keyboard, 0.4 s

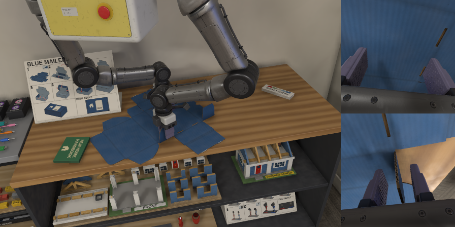R -89 782 979, 0 100 0, 57 0 -82, 40. L -99 781 1189, 0 100 0, -57 0 82, 94. Base. Camera 824, -5 58 82, 100 9 0

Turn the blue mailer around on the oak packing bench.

R> f1 x40
